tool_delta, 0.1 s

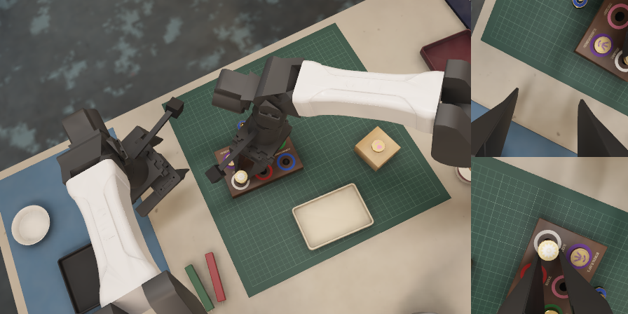R -74 806 243, -22 96 -16, -83 -10 55, 24. L -205 765 266, 14 95 27, 65 12 -75, 75. Camera 853, -11 94 32, 99 11 0

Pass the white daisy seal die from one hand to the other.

R503496505502500499497 L467522481496495505500
